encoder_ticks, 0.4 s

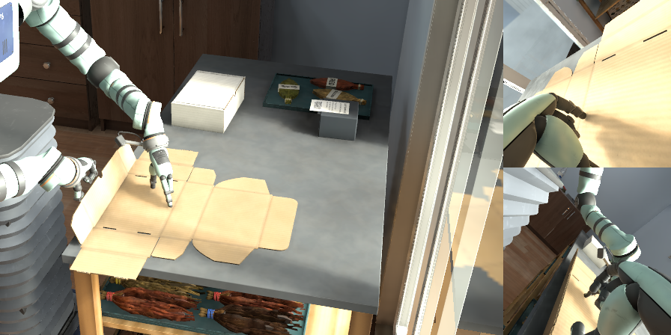R joints 33 62 -55 121 100 -37 -35, 341 -99 101, 4 32 -95, 10 94 32, 27, tips 12 12 90, 13 67 91, 5 37 62. L joints 33 26 -44 93 52 -66 24, 470 47 12, 0 -1 -100, -70 71 -1, 58, tips 13 10 103, 13 -86 104, 5 -36 63. Torso joints 254. Base. Camera 942 -1353 982, -15 84 -51, 98 20 4
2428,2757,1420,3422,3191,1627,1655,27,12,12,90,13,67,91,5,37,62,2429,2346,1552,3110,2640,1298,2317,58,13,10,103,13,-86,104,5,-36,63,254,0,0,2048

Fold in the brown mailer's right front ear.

2207,2746,1614,3372,3578,1573,1231,28,13,12,90,13,67,92,6,37,62,2427,2343,1548,3099,2636,1301,2314,43,15,5,104,14,-74,107,5,-36,63,253,0,0,2048
